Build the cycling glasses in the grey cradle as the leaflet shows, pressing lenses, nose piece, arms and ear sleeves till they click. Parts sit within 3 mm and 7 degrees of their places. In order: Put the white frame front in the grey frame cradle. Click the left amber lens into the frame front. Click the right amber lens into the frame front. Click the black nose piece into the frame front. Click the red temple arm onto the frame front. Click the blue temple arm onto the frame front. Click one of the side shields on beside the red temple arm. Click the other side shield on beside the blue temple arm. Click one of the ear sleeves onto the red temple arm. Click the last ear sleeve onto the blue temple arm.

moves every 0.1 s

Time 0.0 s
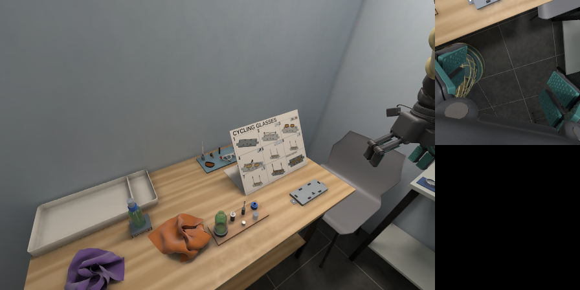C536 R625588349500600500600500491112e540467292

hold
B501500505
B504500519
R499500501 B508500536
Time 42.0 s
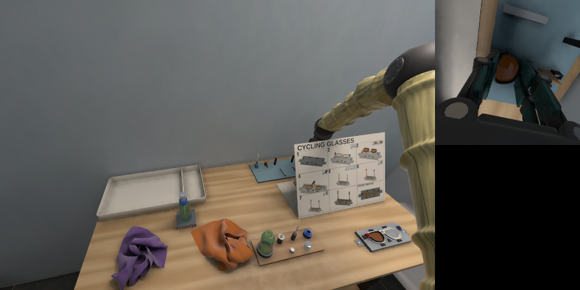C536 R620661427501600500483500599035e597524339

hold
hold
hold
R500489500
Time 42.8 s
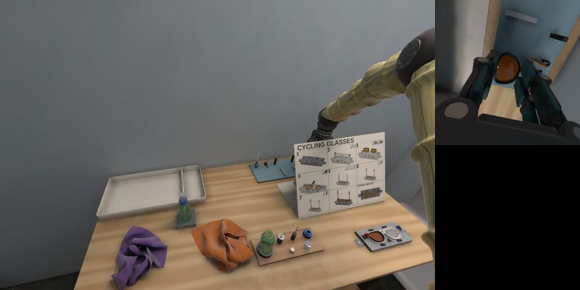C536 R620646427501600501483499599035e596515334

R500447500e496473484
R500447500e496474484
R500447500e496476484
R500447499500501500500e495477484
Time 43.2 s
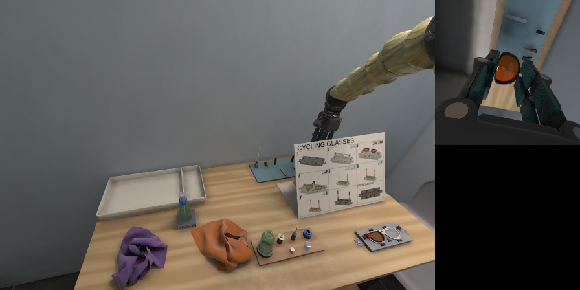C536 R620623427501600501483500599035e594503326

R501447497500503500500e494477483
R503448492499508500500e493476482
R505450487499513500500e492475480
R509454479500522500500e489473478
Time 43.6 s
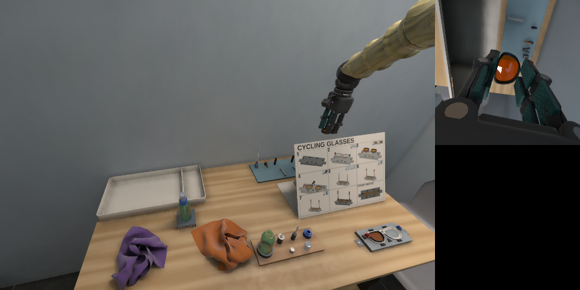C536 R622600423501600501495499600035e591492318

R514461470500530500500e486472476
R516473464499536500500e484474478
R518485461499540500500e481478482
R519497459499542500500e480483486
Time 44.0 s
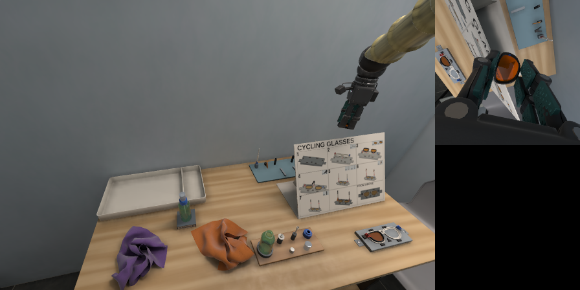C536 R629588409500600501546499589035e585480308

R519504459499542500500e480487490
R519510459499542500500e480491494
R518514459499542500500e481494498
R518517459499542500500e482497500
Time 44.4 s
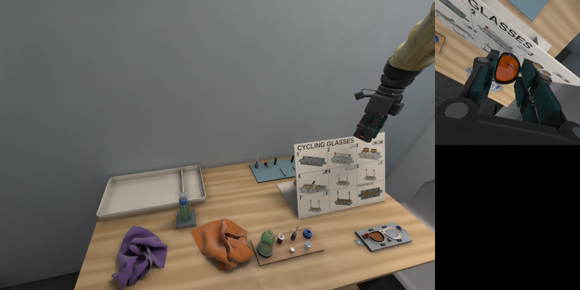C536 R637591390500600500590500543035e577475304

R519518459499542500500e483499503
R519519459499542500500
R519519459499542499500
R518519459499542499500
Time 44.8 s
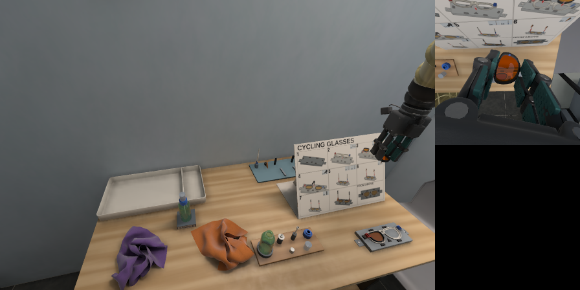C536 R646600372499600500598501480035e571476305

R518519459499542500500e490507510
R519520459500541500500e493509513
R518522460500541500500
R517528462499539500500
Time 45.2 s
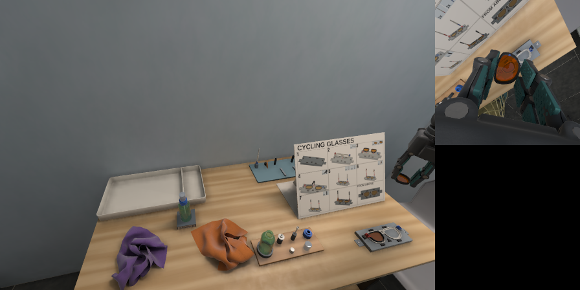C536 R654609354499600500566501425035e569479310

R516534465499535499500
R513541472499529499500e512520519
R509545479500522500500e518522519
R506549486500514500500e523523518
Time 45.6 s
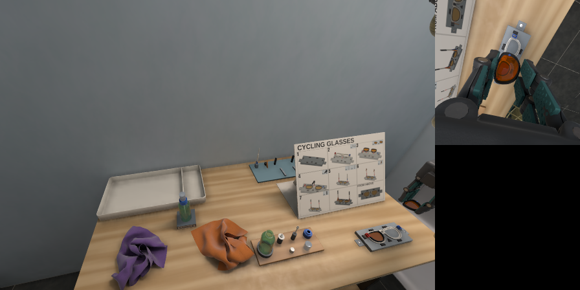C536 R660626342499600500527500404035e575487318

R503551492500507500500e526523516
R501552497
R499549500
R499538500
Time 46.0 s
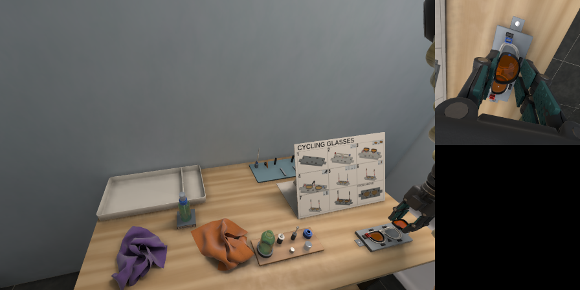C536 R661649340498600499520500402035e587498325

R499526500
R499512500
R499503500
hold
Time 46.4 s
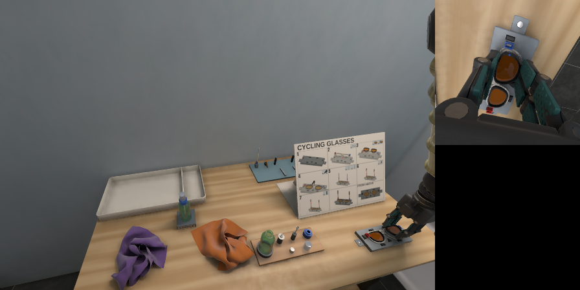C536 R661656340499600500521500402035e592501326

hold
hold
R500503500
R501506499
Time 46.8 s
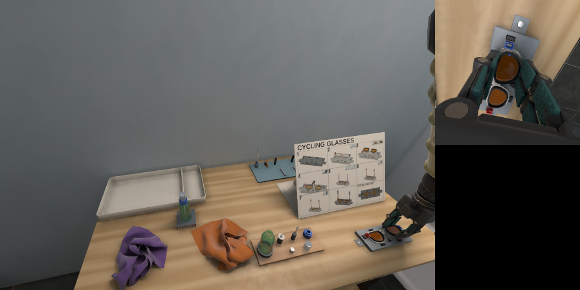C536 R661657340499600500521500402035e592501326

R501506499
R500505499
R500506499
R500508500
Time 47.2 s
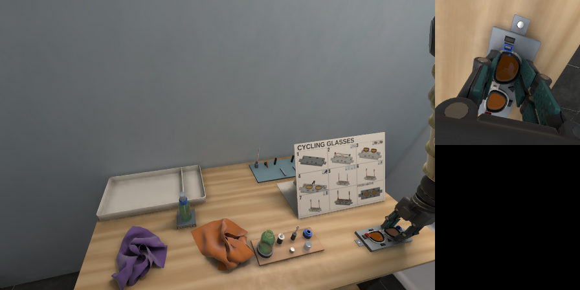C536 R661659339499600500521500402035e594503326

R500510500e502507505
R500513500e503509506
R500513500e505507504
R500512500e506506502
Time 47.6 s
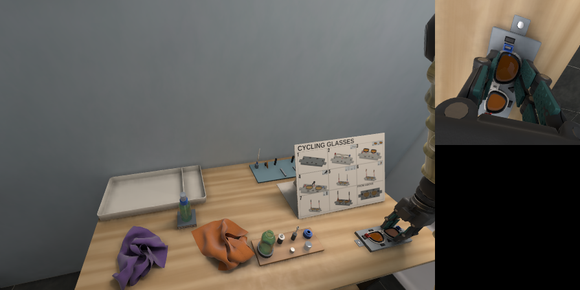C536 R662660340499600500521500402035e595504328

R500507500e502503500
R500502500e499500499
R500499500e499498499
R500497500500501500500
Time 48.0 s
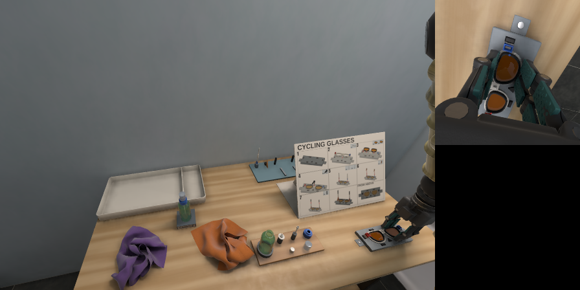C536 R661659339499600500521500402035e593503327

hold
hold
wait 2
R499500500
R499501499
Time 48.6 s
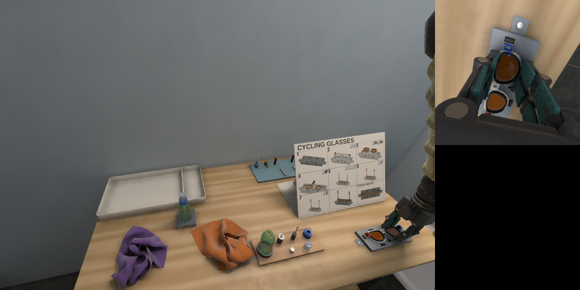C536 R661659339499600500520500402035e593503327

hold
hold
R500500500
hold
R499500500500500500510
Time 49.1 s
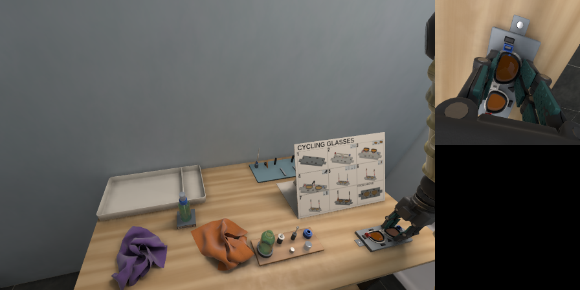C536 R661659339499600500520500402035e593503327

R499500500500500500509
R500499500
hold
hold
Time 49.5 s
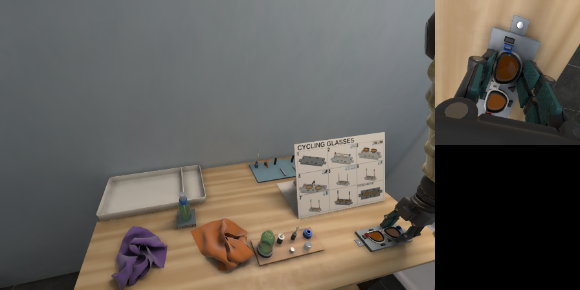C536 R661659339499600500520500402044e593503327

hold
R499488500
R499475501
R497461505500502500500
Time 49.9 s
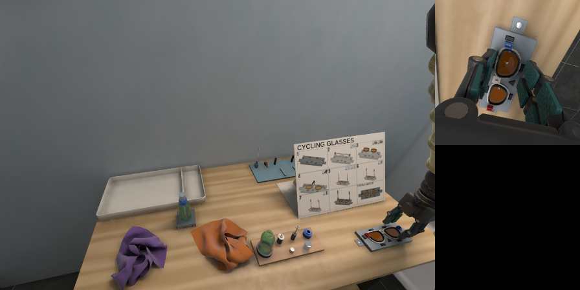C536 R661652340499600500519500402044e590500326

R495452509500505500500
R492450516500508500500e457486500
R491452521499511500500
R488455527499514501500
